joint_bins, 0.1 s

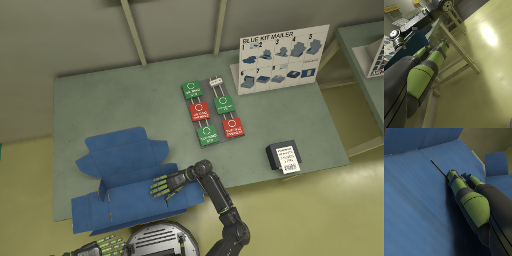R joints 20 40 -21 91 99 -86 -86, 394 -191 757, 4 32 -95, -21 93 31, 30, tips 55 104 74, 27 144 97, 4 153 102, -17 145 97, -40 123 85. L joints -34 32 6 137 87 -74 -71, 180 126 778, 4 -42 -90, -6 90 -43, 28, tips 56 -104 74, 27 -144 97, 4 -151 106, -17 -145 98, -40 -123 85. Torso joints 357. Base. Camera 252 -264 1945, 33 -7 -94, -21 -98 0

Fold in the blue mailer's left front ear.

128 128 128 128 128 128 128 40 128 128 128 128 128 128 128 128 128 128 128 128 128 128 128 121 133 141 124 139 126 120 75 128 128 128 128 128 128 128 128 128 128 128 128 128 128 128 128 128 128 128
